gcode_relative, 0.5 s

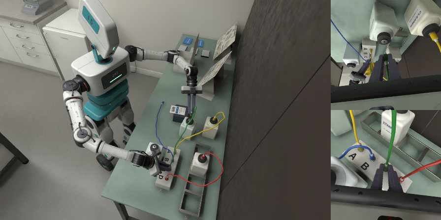R 694 -158 97, 40 52 -76, 80 -61 0, 14. L 618 185 247, 42 -51 -75, 77 64 0, 14. Base. Camera 937 -607 1217, -36 54 -76, 80 60 5

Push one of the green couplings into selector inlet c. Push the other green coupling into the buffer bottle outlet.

T1 G91 G1 X-1.1 Y-1.2 Z-12.0 A-0.1 B0.5 C0.0 S0.1
T2 G91 G1 X0.0 Y0.0 Z0.0 A0.0 B0.0 C0.0 S0.0
